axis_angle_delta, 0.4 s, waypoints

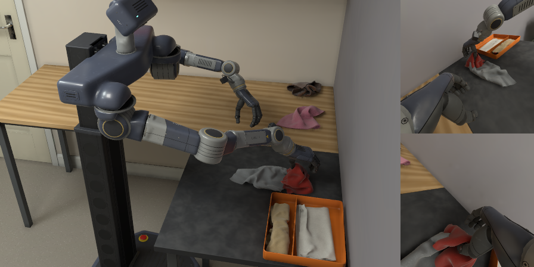R 651 161 70, 11 15 -98, 89 41 16, 47, tips 15 16 125, 21 78 125, 5 78 125, -13 78 121, -28 80 109. L 388 322 142, -5 -33 -94, -97 26 -4, 50, tips 15 -14 125, 21 -79 125, 4 -79 125, -13 -80 122, -28 -82 109. Base. Camera 689 -1295 1129, -25 81 -54, 96 29 -1

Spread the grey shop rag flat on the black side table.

right position: -1.9 -0.1 5.1; rotation: -0.51 0.37 -0.78 4.4; gripper: 4.8; index: 0.0 0.0 0.0; middle: 0.0 0.0 0.0; ring: 0.0 0.0 0.0; little: 0.0 0.0 0.0
left position: 0.0 0.0 0.0; gripper: 5.0; thumb: 0.0 0.0 0.0; index: 0.0 0.0 0.0; middle: 0.0 0.1 0.0; ring: 0.1 0.0 0.0; little: 0.0 0.0 0.0
base: 0.0 0.0 0.0
